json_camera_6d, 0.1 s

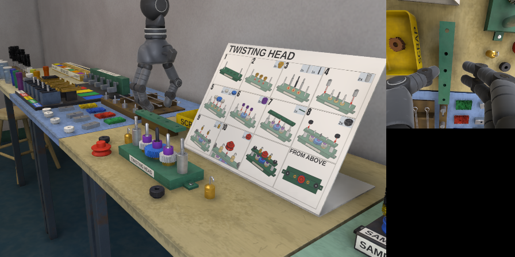R -102 -76 1008, 0 96 30, -80 18 -57, 44, tips 0 -34 176, 15 33 178, -15 33 178. Base. Camera 334, 0 -95 -31
{"arm": {"position": [-0.102, -0.076, 1.008], "rotation": [0.599, 0.238, -0.765, -0.801, 0.176, -0.572], "gripper": 0.044, "thumb": [0.000, -0.034, 0.176], "index": [0.015, 0.033, 0.178], "middle": [-0.015, 0.033, 0.178]}, "base": [0.000, 0.000, 0.000]}

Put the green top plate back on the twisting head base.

{"arm": {"position": [-0.102, -0.072, 1.029], "rotation": [0.598, 0.243, -0.764, -0.801, 0.186, -0.569], "gripper": 0.044, "thumb": [0.000, -0.034, 0.176], "index": [0.015, 0.033, 0.177], "middle": [-0.015, 0.033, 0.178]}, "base": [0.000, 0.000, 0.000]}
